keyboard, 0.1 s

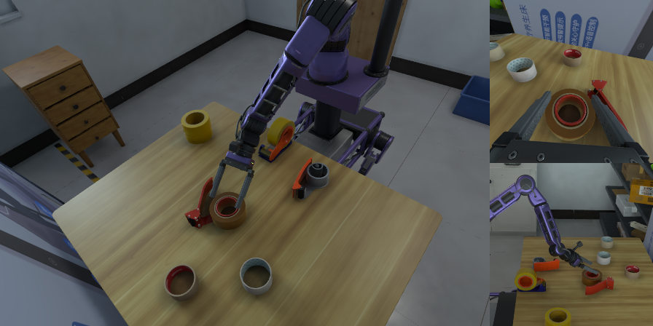R -135 690 486, -41 57 -71, -86 0 50, 80. Camera 780, -8 74 67, 99 11 0

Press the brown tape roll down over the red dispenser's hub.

> d7 r16 w11
